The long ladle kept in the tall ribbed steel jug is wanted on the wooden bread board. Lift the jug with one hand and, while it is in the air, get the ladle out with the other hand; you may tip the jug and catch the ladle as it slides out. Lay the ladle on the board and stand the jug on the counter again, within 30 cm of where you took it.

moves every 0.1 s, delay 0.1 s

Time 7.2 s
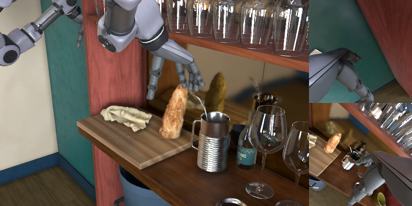C522 R510568445500600500579500562096t515488623i526605624m505606625r484606622l460602603e489486354 L430577617500600500421500438096t515512623i526395624m505394625r484394622l460398603e364568551

hold
B499497502
B495489506
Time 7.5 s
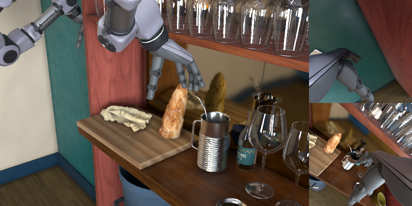C522 R510568445500600500579500562096t515488623i526605624m505606625r484606622l460602603e489486354 L430577617500600500421500438096t515512623i526395624m505394625r484394622l460398603e364568551

B489479512
B483468518
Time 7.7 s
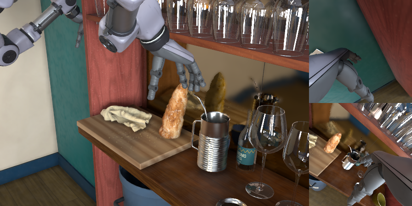C522 R511568444500600500578500563096t515488623i526605624m505606625r484606622l460602603e490486353 L429576615500600500422500437096t515512623i526395624m505394625r484394622l460398603e364568549

B479457523
B476449528
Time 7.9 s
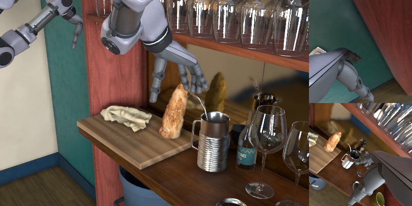C522 R512568440500600500576500565096t515488623i526605624m505606625r484606622l460602603e493486349 L425576609500600500424500435096t515512623i526395624m505394625r484394622l460398603e362568542

B473443531
B471440534
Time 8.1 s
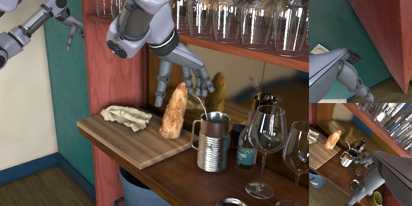C522 R515568433500600500573500568096t515488623i526605624m505606625r484606622l460602603e499486342 L421576598500600500427500432096t515512623i526395624m505394625r484394622l460398603e361568530

B471439534
B471439534
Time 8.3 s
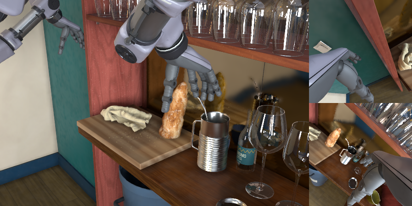C522 R518568426500600500570500571096t515488623i526605624m505606625r484606622l460602603e507486335 L416577586500600500430500428096t515512623i526395624m505394625r484394622l460398603e360568515

B472441533
B475447529
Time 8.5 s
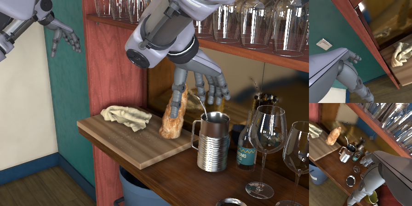C522 R521568421500600500567500574096t515488623i526605624m505606625r484606622l460602603e515486327 L413576577500600500433500426096t515512623i526395624m505394625r484394622l460398603e359568500

B478453526
B482462521
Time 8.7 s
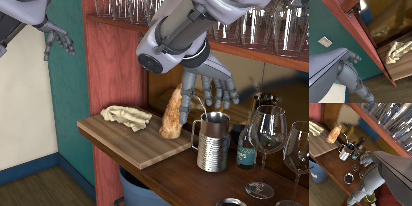C522 R525568413500600500563500578096t515488623i526605624m505606625r484606622l460602603e523486321 L409577564500600500437500422096t515512623i526395624m505394625r484394622l460398603e359569487

B486472516
B491482510
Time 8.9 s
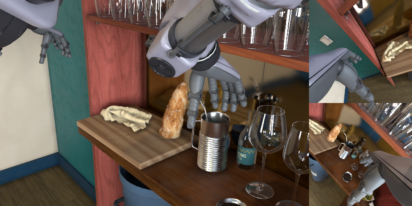C522 R528568409500600500561500579096t515488623i526605624m505606625r484606622l460602603e529486316 L408577556500600500439500421096t515512623i526395624m505394625r484394622l460398603e360569477

hold
hold
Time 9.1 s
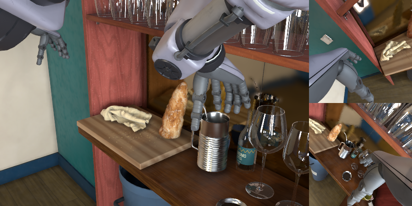C522 R529568407500600500560500580096t515488623i526605624m505606625r484606622l460602603e532486314 L407577553500600500440500420096t515512623i526395624m505394625r484394622l460398603e360569472

hold
hold
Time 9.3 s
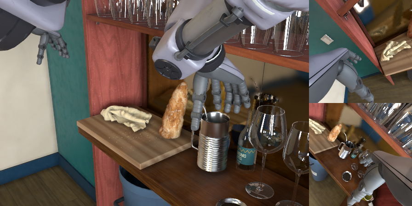C522 R529568408500600500560500580096t515488623i526605624m505606625r484606622l460602603e532486314 L407576554500600500440500420096t515512623i526395624m505394625r484394622l460398603e360569472

hold
hold
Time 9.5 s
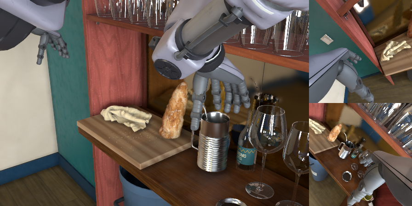C522 R529568408500600500560500580096t515488623i526605624m505606625r484606622l460602603e532486314 L407577554500600500440500420096t515512623i526395624m505394625r484394622l460398603e360568472

hold
Lm500508500r500502501
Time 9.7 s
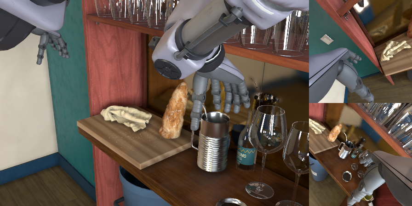C522 R529568408500600500560500580096t515488623i526605624m505606625r484606622l460602603e532486314 L407577554500600500440500420096t515512623i526395624m505394625r484394622l460398603e360568472

Lm500530494r502525500l502510504
Lm500553474r505555484l508539504
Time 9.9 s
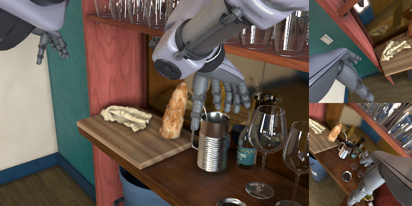C522 R529568408500600500560500580096t515488623i526605624m505606625r484606622l460602603e532486314 L407577553500600500440500420096t515512623i526395624m505395625r484394622l460398603e360568472

Li500501500m500551453r504559458l512561482
Lm500530457r502538446l510551455
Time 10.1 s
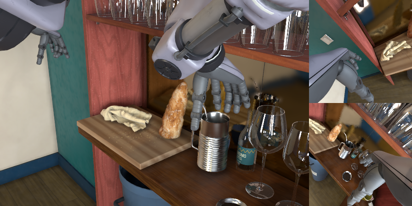C522 R529568408500600500560500580096t515488623i526605624m505606625r484606622l460602603e532486314 L407577553500600500440500420081t515512623i526395624m505438610r488436615l466425609e360568472

Lr500513465l504524457
hold
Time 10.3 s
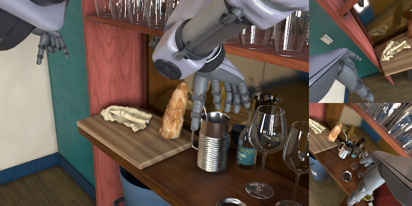C522 R529568408500600500560500580096t515488623i526605624m505606625r484606622l460602603e532486314 L407577553500600500440500420071t515512623i526396625m505456578r489460575l473464575e360568472

Lr500500495l500500493
R501500500501500501500 L501500500501500500500t500498500i499506501m500500499l500500496
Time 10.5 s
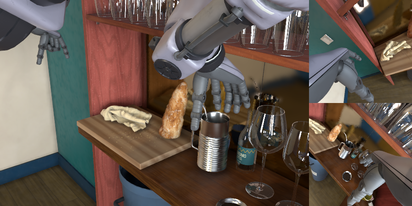C522 R529568408500600500560500580096t515488623i526605624m505606625r484606622l460602603e532486314 L407577553500600500440500420071t515512623i526396624m505456575r489461570l473463563e360568472

R503502500503500503500 L504501500504501499500t500495501i499510501
R505504501505500506500 L507503500508502497500t500492501i499512501
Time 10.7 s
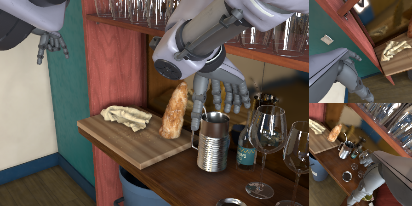C522 R529568408499600501560500580096t515488623i526605624m505606625r484606622l460602603e532487313 L407576554500600501440501420068t515511623i525399625m505456574r489460567l473463561e360569472

R508507502509500510500 L512505501514503495500t500490501i499511498
R510510503513501513500 L515506501518503493500t500489500i499510493
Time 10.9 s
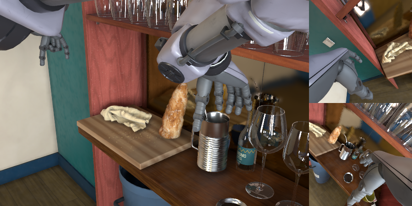C522 R530569408494600505560500580096t515488623i526605624m505606625r484606622l460602603e531491310 L409577554502600508439508421059t515506624i525407626m505456574r489460566l473463560e360570470

R512513503516502515500 L517508500522504492500t500489496i499510489
R511514504516501515500 L518508499523504491500t500489491i499509487
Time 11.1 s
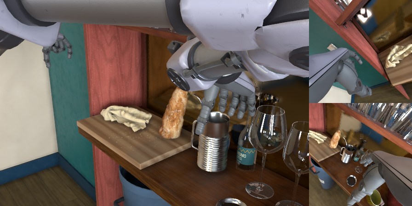C522 R532572409483597515561498579096t515488623i526605624m505606625r484606622l460602603e529502303 L413578555508597522438522425048t515498624i524415621m505456574r489460566l473463560e359574466

R510515506517502515500e477566482 L517507499523504491500t500490487i499509491
R509517508517502514500 L517507498523504491500t500490488i499509495
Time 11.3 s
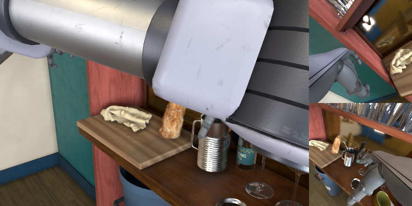C522 R534574411473593526561496579096t515488623i526605624m505606625r484606622l460602603e525516298 L417580555515592537437538432036t515490618i524422612m505456574r489460566l473463560e358578460

R507519510517503513500 L516506496523504492500t500490492i499509498
R505518511517503512500 L516506495522504492500t500490497i499505500
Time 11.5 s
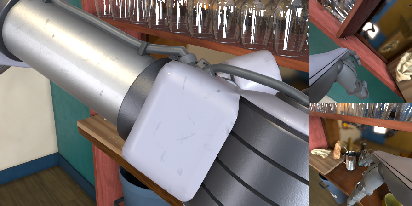C522 R535578413464585538563492577096t515488623i526605624m505606625r484606622l460602603e520530295 L421581555521583551438552441027t515484610i523427610m505456574r489460566l473463560e358582453

R506519512517503512500 L517505495521504491500t500497499i499505499
R506519513516503512500 L517505495520503491500t500494498i499509497m500500498r500500498l500500498
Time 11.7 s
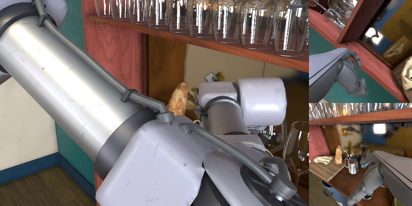C522 R535580415459579546565490575096t515488623i526605624m505606625r484606622l460602603e514543295 L423581555525576560439561449021t515480609i523431609m505456574r489460566l473463560e358585447

R505519515515504512500 L517504495520502491500t500499500i500501500m500501500r500500499l500500499
R505520516515504511500 L517503494520500491500i500499501m500500501
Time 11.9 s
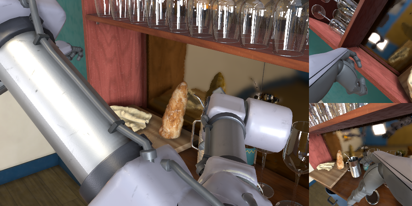C522 R537585419452566558569487572096t515488623i526605624m505606625r484606622l460602603e509552298 L428582554532562572443573463015t515476608i522436608m505456573r489460565l473463559e360587443

R504521517515505511500 L516503492520499490500t500500501i500495502m500500501r500500501l500500501
R503522518515506511500 L515502491520498490500t500499500
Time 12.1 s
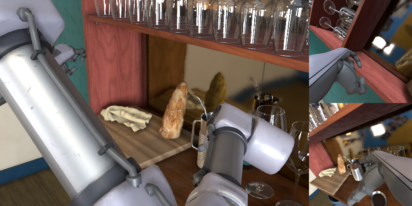C522 R537589423449555566572485568096t515488623i526605624m505606625r484606622l460602603e505560302 L432582553536548580448581474016t515476609i523434609m505457574r489460565l473463559e364588439

R502523520515507511500 L513501490520496491500i500499500
R502524522516507512500 L512499489520494492500
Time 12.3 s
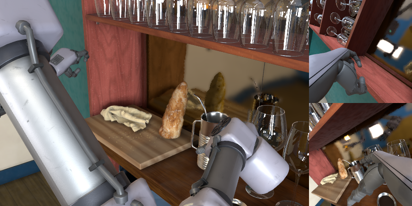C522 R538593427448543574576484563096t515488623i526605624m505606625r484606622l460602603e500568307 L435582551537534586454588485016t515476609i523432610m505457574r489460566l473463559e368589436

R502525524516508512500 L512498486520494495500
R501525527515510513500 L513497484521494496500
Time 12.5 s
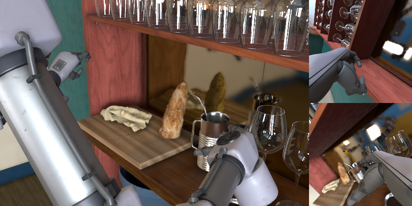C522 R538597432449529581581484557096t515488623i526605624m505606625r484606622l460602603e496574313 L437581549534519592459591496016t515475608i523432610m505457574r489460566l473463560e372590433

R500523528514510513500 L514494482520495499500
R499522528513510513500 L517491480518497502500
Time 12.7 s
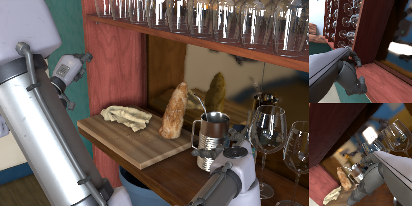C522 R538602438453516587586486549096t515488623i526605624m505606625r484606622l460602603e492579320 L440580545530505595461592508016t515475608i523432609m505457574r489460566l473463560e377589431

R500522529513511513500 L523485477517500506500
R499520528511512512500 L526483476515502510500
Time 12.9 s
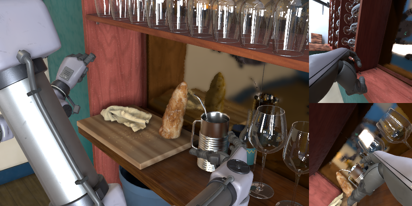C522 R538606445458503591590490542096t515488623i526605624m505606625r484606622l460602603e489583328 L444577541528494596458589518016t515475608i523432609m505457574r489460566l473463560e381589430

R499518526510511511500 L528481476512503513500
R500514522508510510500 L527482479509504514500
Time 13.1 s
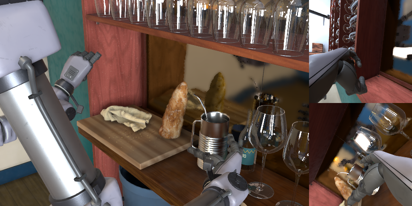C522 R538610451467492594594495533096t515488623i526605624m505606625r484606622l460602603e486586337 L449573536530486594451583528016t515475608i523432609m505457574r489460566l473463560e383589429

R500511517506508508500 L522484484506503514500
R499507513503506505500 L515488489504502512500
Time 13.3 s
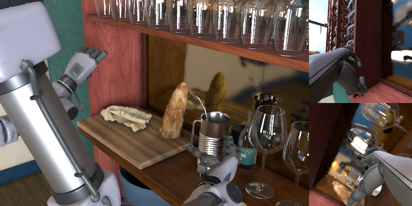C522 R539612455474484595596500526096t515488623i526605624m505606625r484606622l460602603e485587344 L455570531534484593444576534016t515475608i523432609m505457574r489460566l473463560e385589426

R499505509502504504500 L509491492502501509500
R500504505502502503500 L505494495501501506500
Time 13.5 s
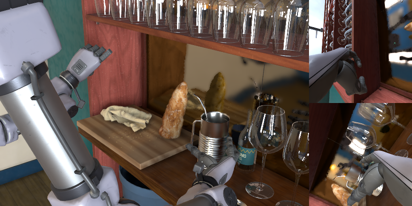C522 R539613458478482596597503523096t515488623i526605624m505606625r484606622l460602603e484587347 L458567529536485592438570536016t515475608i523432609m505457574r489460566l473463560e386589425

R500501502501501501500 L502497498
R500500501 L500499500500500501500
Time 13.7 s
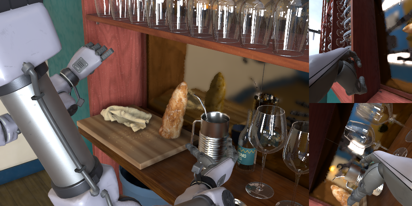C522 R539614458479480596597504522096t515488623i526605624m505606625r484606622l460602603e483587349 L459566529537486592436568536016t515475608i523432609m505457574r489460566l473463560e386589424

hold
hold
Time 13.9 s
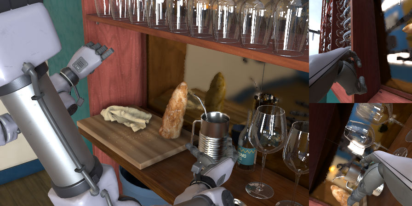C522 R539614459480480596598504521096t515488623i526605624m505606625r484606622l460602603e483587350 L459566529536486592435567536016t515475608i523432609m505457574r489460566l473463560e385589424

R504500504
R507501508499501499500
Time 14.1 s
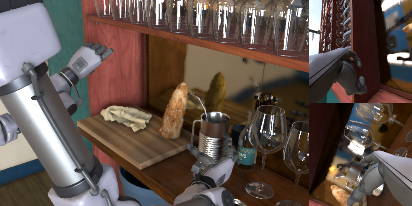C522 R539614459480480596598504521096t515488623i526605624m505606625r484606622l460602603e483587350 L459566529536486592435567536016t515475608i523432609m505457574r489460566l473463560e385589424

R511501515497502499500
R513501520496503499500
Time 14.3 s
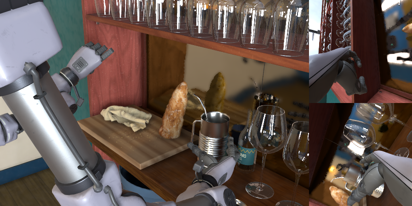C522 R540614461480481596598504521096t515488623i526605624m505606625r484606622l460602603e484587352 L459566529537486592435568536016t515475608i523432609m505457574r489460566l473463560e385589424

R514501525494504498500
R513501529493504497500
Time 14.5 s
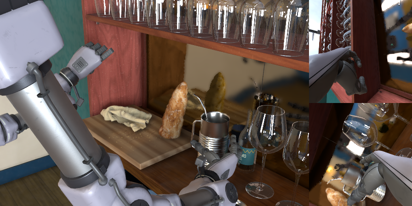C522 R543615464482483597598504519096t515488623i526605624m505606625r484606622l460602603e486586356 L459566529536486592435567536016t515475608i523432609m505457574r489460566l473463560e385589424

R509501529493505497500
R505500528493505498500
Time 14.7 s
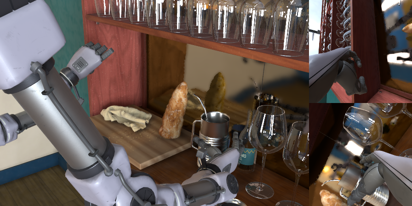C522 R546615472485489598599502515096t515488623i526605624m505606625r484606622l460602603e488584361 L459566529536486592435568536016t515475608i523432609m505457574r489460566l473463560e385589424

R501500523494504498500 L500500500
R499500519495503498500t500502501i500499501m500498500r500498500l500499501
